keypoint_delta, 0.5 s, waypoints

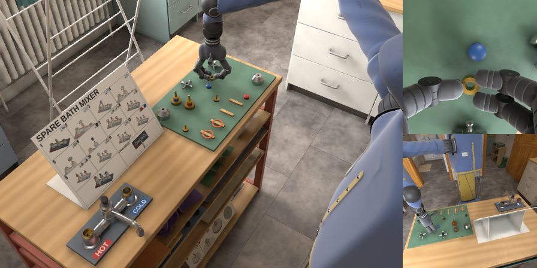R 35 1162 1371, 0 100 -1, -98 0 19, 12, tips 0 -19 158, 15 15 160, -15 15 160. Base. Camera 1192, -1 74 67, 100 1 0

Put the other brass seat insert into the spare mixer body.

R452441399490500504513500498t500504498i500497498m500497498
